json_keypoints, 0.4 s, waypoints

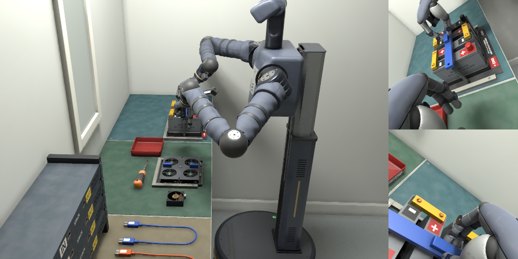R 424 -129 132, 7 0 -100, 100 -6 7, 10, tips 14 33 124, 23 57 125, 6 58 125, -10 43 56, -21 38 54. L 399 131 149, -1 -1 -100, -27 96 0, 27, tips 15 -26 124, 24 -68 125, 6 -67 125, -10 -40 66, -21 -39 60. Base. Camera 339 1644 874, 2 -89 -45, -100 -3 0
{"right": {"points": [416.1, -129.5, 251.7, 409.0, -128.5, 130.9, 439.3, -130.4, 133.0], "thumb": [14.2, 32.6, 123.8], "index": [23.2, 57.4, 125.4], "middle": [6.3, 58.5, 125.3], "ring": [-9.8, 43.1, 55.7], "little": [-20.8, 38.2, 54.0]}, "left": {"points": [400.0, 131.3, 268.6, 393.0, 153.1, 148.5, 405.5, 108.2, 148.6], "thumb": [14.8, -25.8, 123.9], "index": [23.9, -67.5, 125.4], "middle": [5.9, -67.2, 124.9], "ring": [-9.7, -40.0, 65.7], "little": [-21.5, -38.7, 59.6]}, "base": [0.0, 0.0, 0.000]}

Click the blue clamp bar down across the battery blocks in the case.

{"right": {"points": [416.4, -129.4, 240.8, 414.2, -128.9, 120.4, 434.1, -130.0, 121.7], "thumb": [17.2, 55.9, 115.4], "index": [21.2, 43.6, 119.5], "middle": [5.5, 48.6, 120.5], "ring": [-10.0, 42.9, 55.6], "little": [-20.3, 38.2, 54.4]}, "left": {"points": [400.7, 131.3, 268.8, 393.8, 153.2, 148.7, 405.8, 107.6, 149.0], "thumb": [14.9, -25.7, 124.0], "index": [23.7, -68.1, 125.0], "middle": [6.0, -67.1, 125.0], "ring": [-9.7, -40.1, 65.2], "little": [-21.3, -38.6, 59.5]}, "base": [0.0, 0.0, 0.001]}
